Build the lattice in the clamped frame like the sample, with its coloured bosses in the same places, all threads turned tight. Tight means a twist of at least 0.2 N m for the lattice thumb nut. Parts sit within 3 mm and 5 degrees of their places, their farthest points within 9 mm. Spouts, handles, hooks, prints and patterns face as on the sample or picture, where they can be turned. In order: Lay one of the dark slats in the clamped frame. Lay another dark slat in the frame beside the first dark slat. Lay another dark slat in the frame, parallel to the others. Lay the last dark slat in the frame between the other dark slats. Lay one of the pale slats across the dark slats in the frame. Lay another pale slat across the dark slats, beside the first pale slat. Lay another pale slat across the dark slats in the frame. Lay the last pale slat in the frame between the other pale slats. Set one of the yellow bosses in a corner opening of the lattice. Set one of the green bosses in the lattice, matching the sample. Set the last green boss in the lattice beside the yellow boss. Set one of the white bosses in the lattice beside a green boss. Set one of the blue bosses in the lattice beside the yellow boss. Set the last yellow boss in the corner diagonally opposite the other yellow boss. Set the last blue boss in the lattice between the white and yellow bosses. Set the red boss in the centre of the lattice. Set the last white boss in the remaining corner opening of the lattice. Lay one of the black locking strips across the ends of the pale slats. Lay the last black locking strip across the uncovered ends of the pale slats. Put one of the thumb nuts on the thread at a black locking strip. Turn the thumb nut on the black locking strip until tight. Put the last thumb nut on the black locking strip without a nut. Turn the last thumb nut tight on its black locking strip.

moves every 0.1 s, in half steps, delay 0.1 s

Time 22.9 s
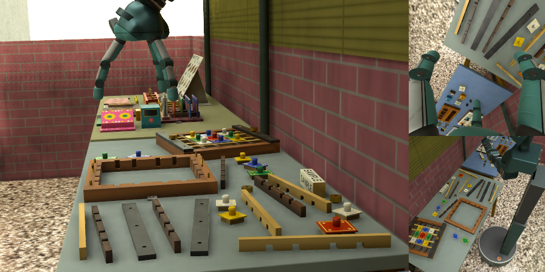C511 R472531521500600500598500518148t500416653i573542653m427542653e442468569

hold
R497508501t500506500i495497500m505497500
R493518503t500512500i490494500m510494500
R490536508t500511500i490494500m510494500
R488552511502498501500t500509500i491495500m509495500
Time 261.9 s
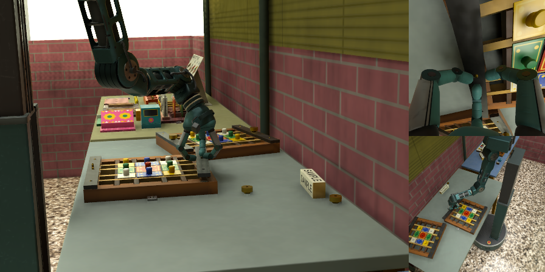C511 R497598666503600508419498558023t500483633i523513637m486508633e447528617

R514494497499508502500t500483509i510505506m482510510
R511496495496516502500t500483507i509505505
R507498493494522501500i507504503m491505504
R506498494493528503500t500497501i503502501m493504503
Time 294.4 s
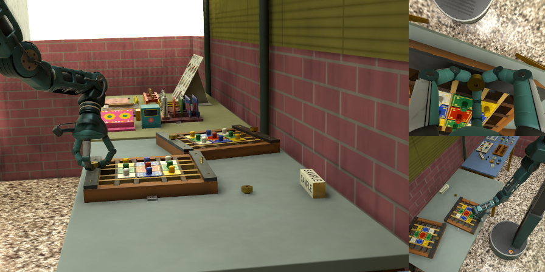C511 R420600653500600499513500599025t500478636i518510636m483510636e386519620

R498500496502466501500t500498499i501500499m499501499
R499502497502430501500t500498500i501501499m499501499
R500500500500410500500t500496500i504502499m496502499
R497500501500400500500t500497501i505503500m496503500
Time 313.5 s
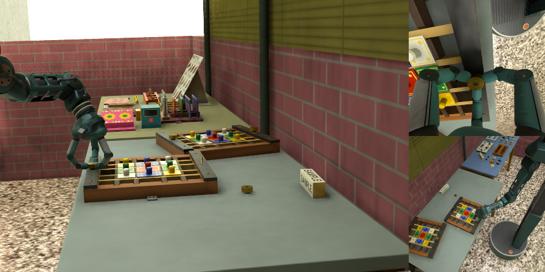C511 R420600653500600500426500567023t500479635i517510634m483510634e375526611

R501502498500600500500
R499500497500600500500
R499500497500588500500t500506496i492495495m508496495
R499500497499568502500t500500501i499500500m501500500
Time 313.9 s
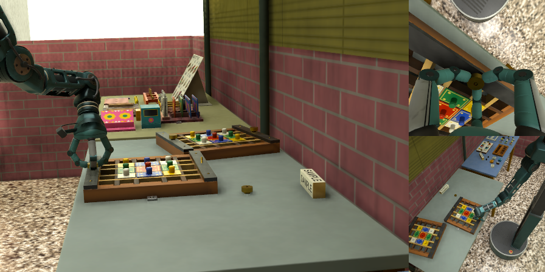C511 R420600653500600500492500600023t500479635i517510634m483510635e384520619

Rt500499500i501500500m499500500
R498502496500488500500t500498500i501501500m499501500
R498502496500448500500t500498499i502501499
R498502499501418498500t500497500i502501500m498501500
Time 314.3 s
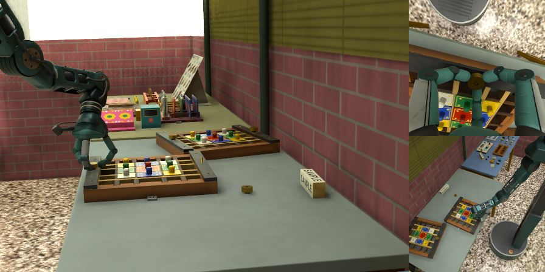C511 R420600652500600499504501600027t500477635i518511635m481511635e384520619

R500500500501402498500i502501500
R500500500501396498500m498501499
R500500500501394498500t500499500
R500498500501396498500
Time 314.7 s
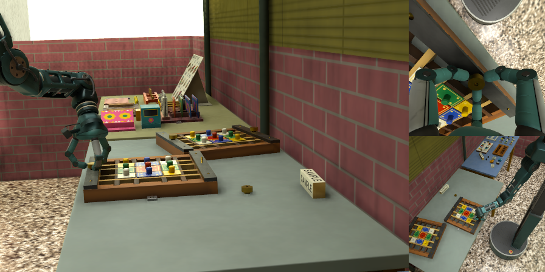C511 R420600652499600500437500578032t500475636i520512634m479512635e375526610

R500498500501400498500i501501501m499501501
R500500500501400498500t500499501i502501502
R501500498501400498500t500505501i497498502m503498502
R499500497501400498500i497498501m508495501
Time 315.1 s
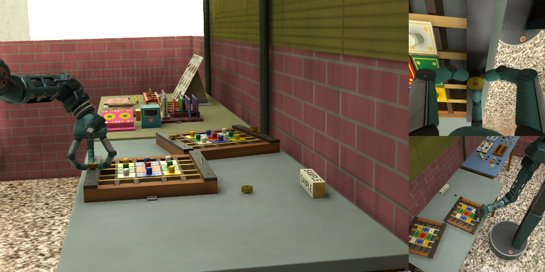C511 R420600652499600500401499512034t500474636i521512636m478513635e368530598

R501500498501412498500t500505500i496498500m505497501
R500500500501432498500t500499500i496497500m504498500
R500500500t500500499i499500499m501499499
R500500500500512500500t500505496i493496495m508495494
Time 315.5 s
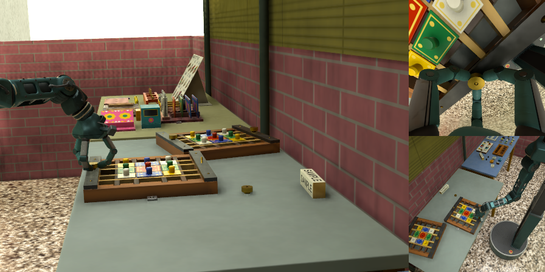C511 R420600652500600500410500456026t500476637i518510637m483510637e365531592

R500500500500552500500t500511494i488493491m513492490
R500500500500580500500i487493491m514492490
R500500500500596500500t500510495
R500498500500602500500t500511494i486492491m515491489
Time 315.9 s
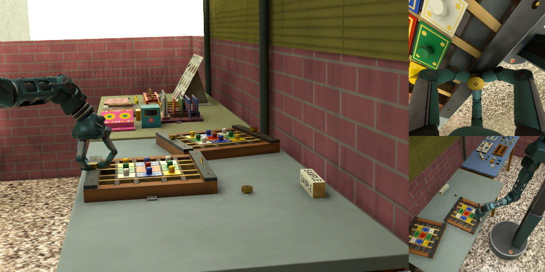C511 R420600652500600500400500498023t500478636i517510635m484509636e368530598

R500498500500600500500t500512493i485491489m517490487
R500498500499600502500t500513492i484491488m518489486
R500498500499600502500
R500498500499600502500
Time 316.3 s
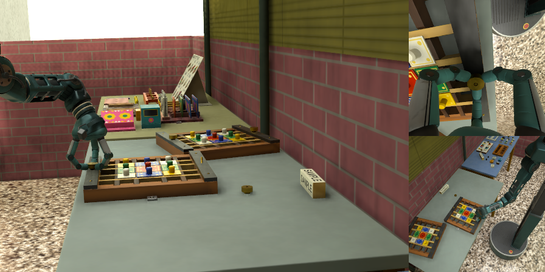C511 R420600652500600500426500567023t500479636i516509635m483510636e375526610

R498498499499600502500
R499498497500600500500
R499498497500590500500t500506497i492495495m510494494
R499498497499570502500t500499500i499500500m501500500
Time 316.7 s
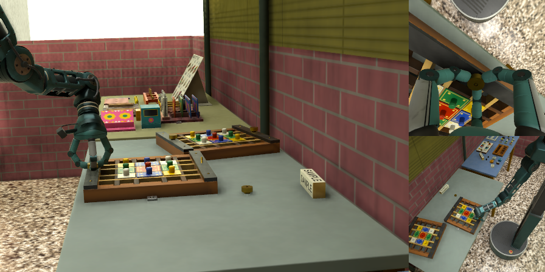C511 R420600653500600500492500600023t500479635i516509635m483510636e384520619

R499498497499532502500i501500500m499500500
R498498496500486500500t500498500i501501500
R499500497500446500500t500498499i501501499m499500499
R498502499500418500500t500497500i502501499m499501499
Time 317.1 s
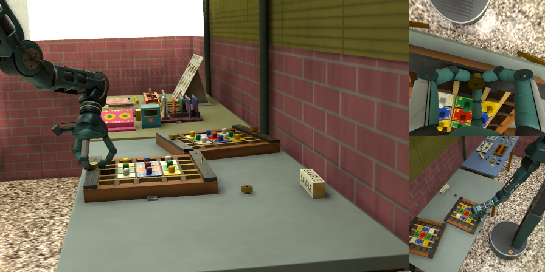C511 R420600652500600499503501600027t500477636i518510636m481511637e384520619

R497500501501404498500t500497500i505503500m496502499
R497500501501398498500m496502500
R500500500501396498500t500499501i503502501
R501500498500398500500
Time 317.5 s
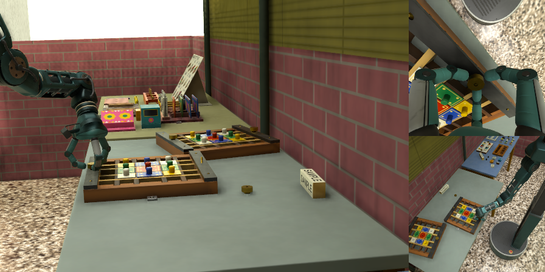C511 R420600652500600500437500578035t500474636i522513636m477513636e375526610

R501500498500400500500
R500500500501400498500
R500500500501400498500t500506500i495497500m505497500
R500500500501400498500i491495500m510494500
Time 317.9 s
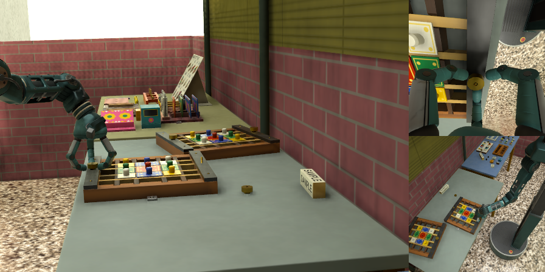C511 R420600652500600499401500512036t500474637i523513636m477514636e368530598

R501498498501412498500i494497500m509495500
R499500497501432498500t500499499i496497500m505497500
R501500498501456498500t500502497i497498497m503498497
R502500501500480500500t500508494i490494492m510494492
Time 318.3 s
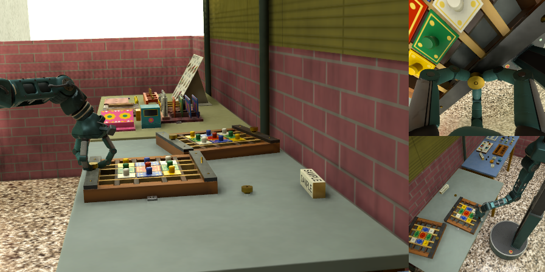C511 R420600652501600500411501455025t500477637i517510637m483510638e365531592

Rt500514492i484491487m516491487
R502498501m515491488
Rt500509495i488492491m511493491
R502498501500512500500t500511493i486491489m514492489
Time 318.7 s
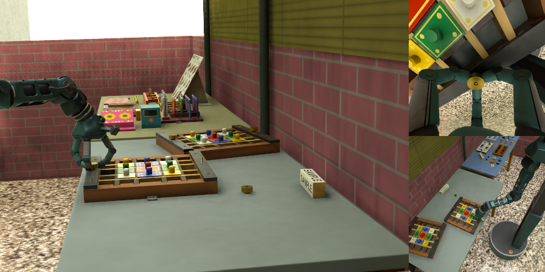C511 R420600652500600500413500450022t500478636i516509635m484509636e365531592

R502498501500532500500t500513492i484490487m515491487
R500498500500558500500m515491487
R500498500500582500500i484490488
R500498500500596500500i485490488m515491488
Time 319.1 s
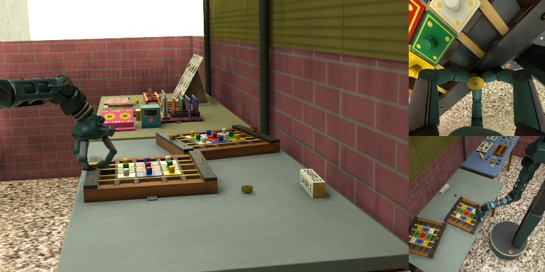C511 R420600652500600500402500480022t500478635i516509635m485509635e367530596

R501498498500600500500
R501498498501602503500
R501498498501602503500
R499498497499602502500
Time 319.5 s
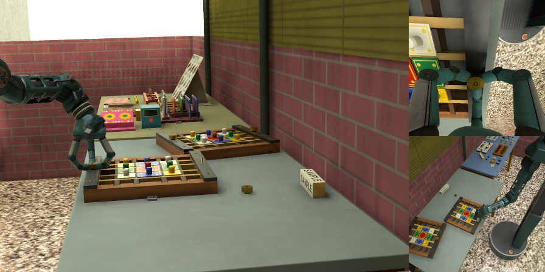C511 R420600653500600500415500553022t500479635i516509635m484509635e373527608

R499498497499600502500
R501498496499600502500t500512493i485490488m515490488
R499498494500602500500i485490488m515490488
R499496494500584500500t500506497i492494495m508495495
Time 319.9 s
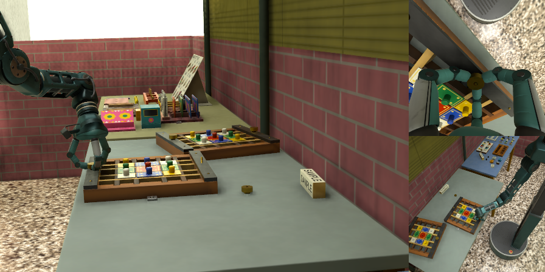C511 R420600653501600500474500597022t500479635i516509635m484509636e382521618

R497496493501550503500t500500499i499500500m501500500
R499500497500494500500t500500499i501500500m500500499
Rt500499499i501500499m500500499
Rt500498500i501500499m499500499
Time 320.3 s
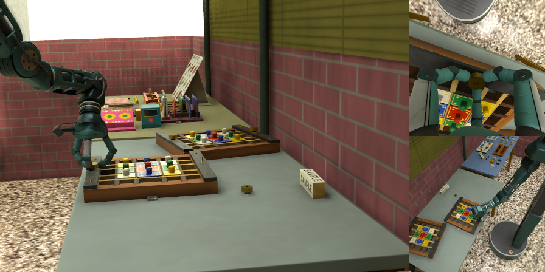C511 R420600653501600499494501600026t500477636i518510636m482510637e383520620

Rt500497500i501501499m499501499
Rt500496500i505503500m496503499
Rt500498501i506503501m495503500
Ri504502501
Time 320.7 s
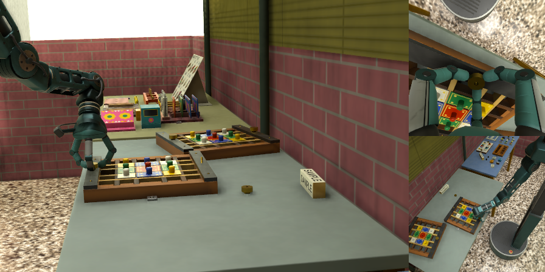C511 R420600653501600499494501600033t500474635i521512636m479512636e383520619

Rm498501501
R500498500500498500500
R500500500500482500500
R500500500500460500500m501500500
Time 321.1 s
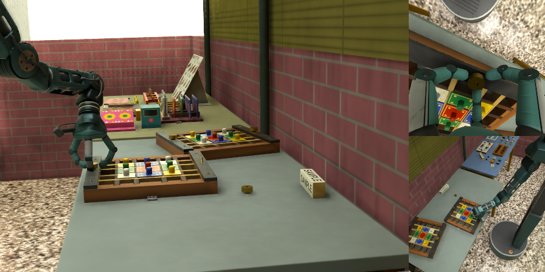C511 R420600653501600499492501600037t500474636i523513636m476514637e383521619

R499500502500434500500
R499500502500414500500
R498500499501406498500
R499498497501408498500
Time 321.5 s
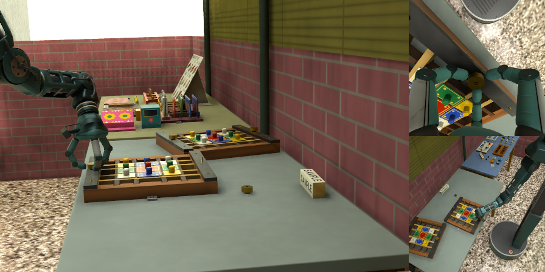C511 R420600653501600500442500581037t500474636i523513636m477513637e375525611

R499500497500406500500
R500500500500408500500t500503500i498499500m503499500
R500500500501426498500t500508500i493496500m507496500
R500500500501448498500t500511500i490494500m510494500
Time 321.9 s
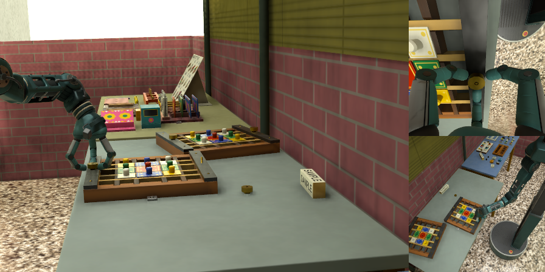C511 R420600653500600501403500526034t500475636i522513636m478513637e369529601

R501500498500472500500t500500499i498499499m502499498
R498500499500494500500t500504495i493496494m506496494
R497502501500516500500t500509491i487492487m513493488
R499500502500536500500t500512492i485491487m515491488
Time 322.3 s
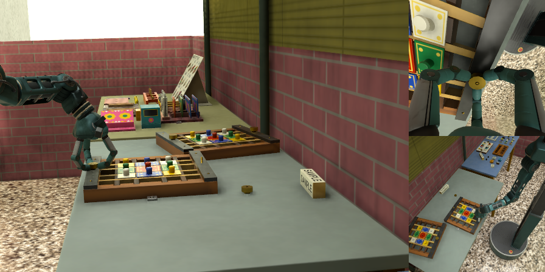C511 R420600653501600501401501510025t500479635i518510635m483510635e368530599

R500498500502560501500t500510493i486492489m513492490
R499496502502574501500t500510494i486492490m513493491
R499496502500568500500i487492491
R501498503498550499500
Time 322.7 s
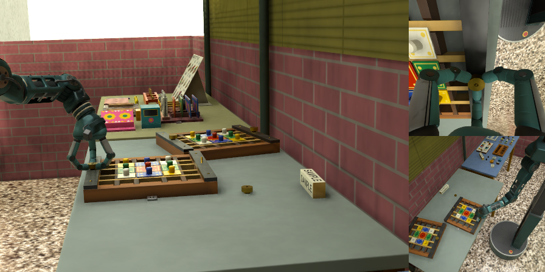C511 R420600653501600502414500551022t500479635i516509633m484509634e372528606

R502498501498528499500
Ri489493492
hold
hold
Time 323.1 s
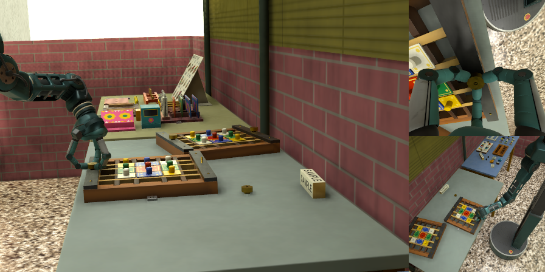C511 R420600653502600501423501564022t500478635i516509633m484509634e373527609

R501498498501524503500
R501498498502546501500t500512493i489493493m511492492
R501498498500554500500
R498498499499550502500t500511493i487492492m511492492
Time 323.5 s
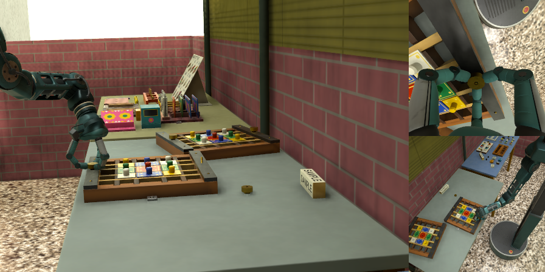C511 R420600653502600501438500579023t500480635i517510634m484509634e376525612

R497498501500532500500i487491490m511492491
Ri487491490m512492491
Ri488491491m513491491
Ri488492491m513491490
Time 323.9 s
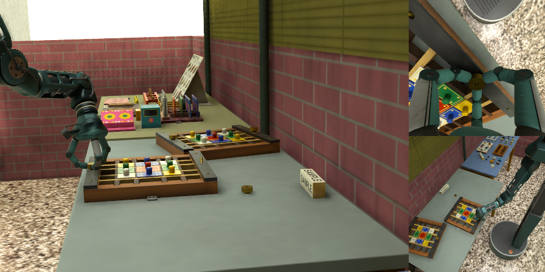C511 R420600652502600500454501589023t500480634i517510634m483510634e378524614

R501498503500504500500i488492491m513491490
R501498503502522501500i488492491m513491490
R501498503502542501500t500509494i488492492m513491491
R501498503500550500500i488492491m514490490
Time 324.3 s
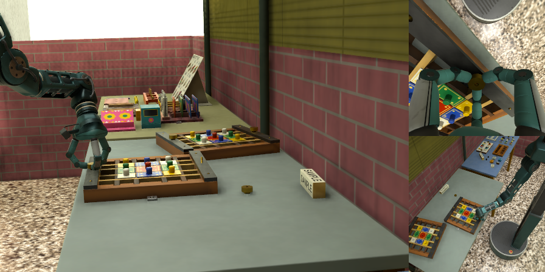C511 R420600652501600500463500593023t500481634i517510634m482510634e379523616

R501498503500548500500i488492491m514490490
R500498500499532502500i489492492m512491491
Rt500511493i490492492m511491491
Ri490492492m511491491
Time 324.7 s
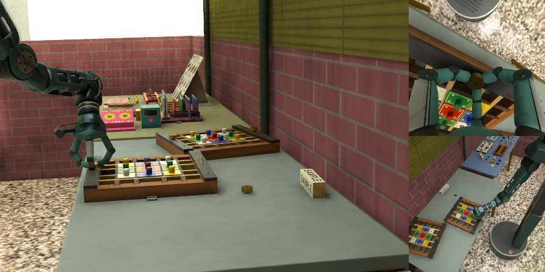C511 R420600653501600499490501599022t500478635i516509634m484509634e383521619

Ri490492492m511491491
Rt500509495i492494494m509493494
Rt500503498i497498498m503497498
Rt500499500i501500500m499500500
Rt500499500
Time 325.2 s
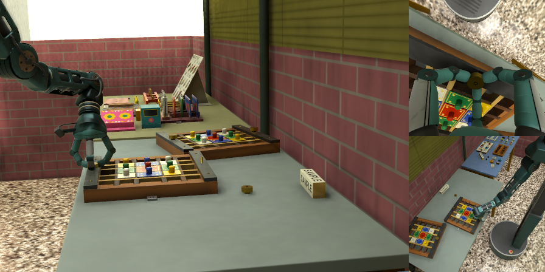C511 R420600653501600499490501599024t500477635i517510634m483510635e383521619

R499500497t500498500i501501500m499501500
Rt500498500i502501500m499501500
Rt500495500i505503500m495503500
Rt500497501i506504501m494503500
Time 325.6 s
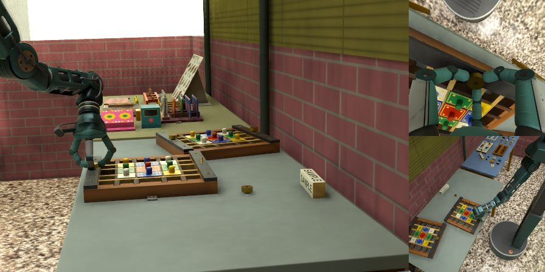C511 R420600653501600499491501600030t500474635i519511634m481511635e383521619

Rt500498501m494503501
Ri503502501m497502501
Ri501501501
Rm500500501
R500500500500498500500
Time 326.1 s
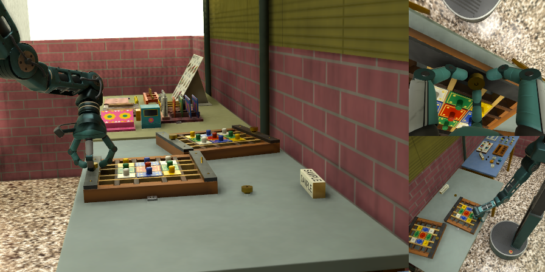C511 R420600653501600499491501600039t500472636i524514636m475514636e383521619

R500500500500482500500
R500500500500464500500
R500500500500458500500
R498496499500460500500
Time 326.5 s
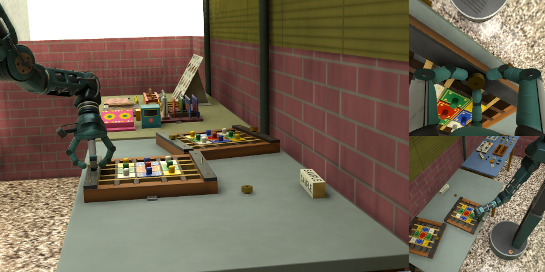C511 R420600653501600500469501595039t500472636i524514636m476514637e380522617

R500484500501474498500
R501472498
R508464488500496500500
R519464472500492500500
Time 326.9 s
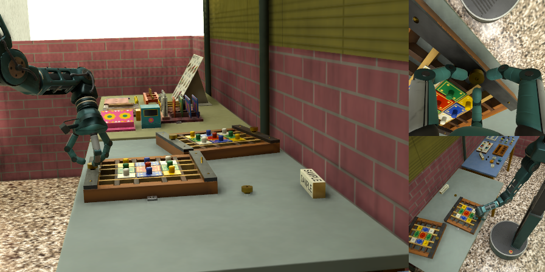C511 R421594652501600500458500591039t500472636i524514636m476514637e378524613

R537472452500486500500
R550484435500482500500
R559494422500478500500
R564502415500476500500
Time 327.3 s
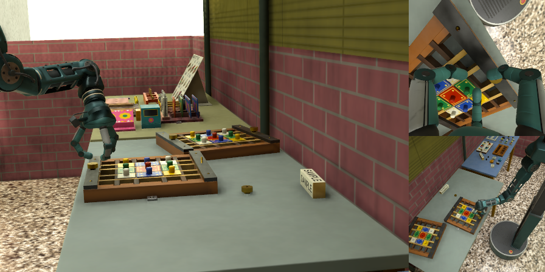C511 R431590639501600501446500584039t500472636i524514636m476514637e377527604

R566504415498476499500
R566504415498476499500
R566504415500476500500
R565504413500476500500
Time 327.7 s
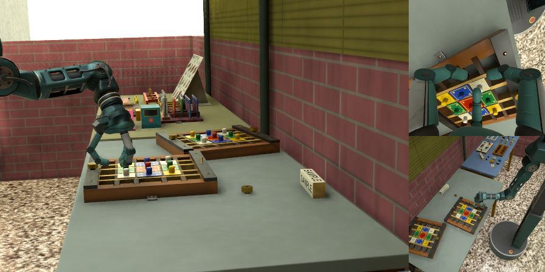C511 R446591620500600501431499573039t500472636i524514636m476514637e378528597

R565504413498476499500
R566504415498476499500
R566504415499474497500
R565504416499474497500
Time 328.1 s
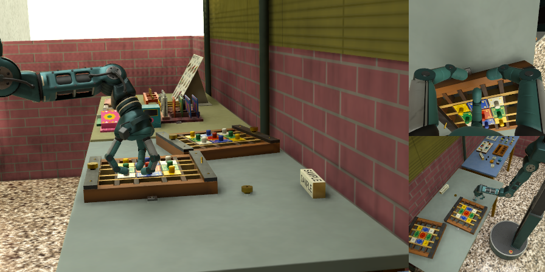C511 R460592601500600501419499559039t500472636i524514636m476514637e383528592

R557504425498478499500
R549502437500482500500
R537500452501486498500
R524500468499492497500
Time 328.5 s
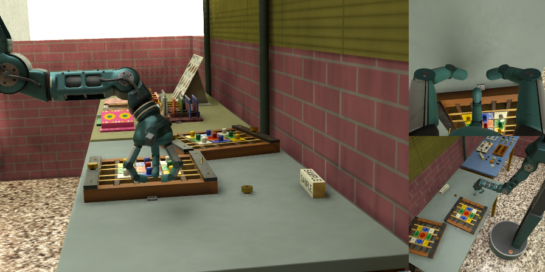C511 R471593587499600501411499546039t500472636i524514636m476514637e391525588

R512500486498496499500
hold
hold
hold
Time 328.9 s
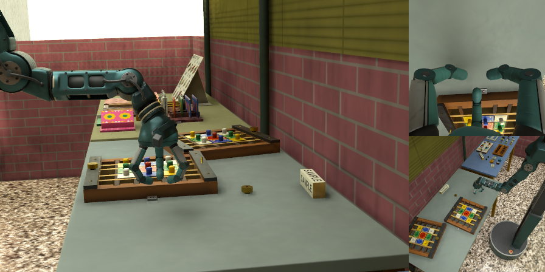C511 R472593585500600500411500545039t500472636i524514636m476514637e392525587

R500500500 B500500503
B500500513
B500500528
B500500543
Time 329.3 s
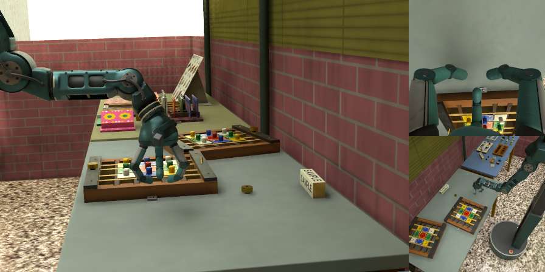C511 R472593590500600500409500541039t500472636i524514636m476514637e391525589

R499500504 B500500554
B500500562
B500500569
B500500573
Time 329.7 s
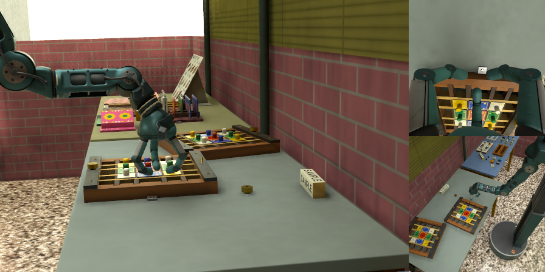C511 R468593614500600500403500524039t500472636i524514636m476514637e389525599

B500500573
B500500569
B500500563
B500500555
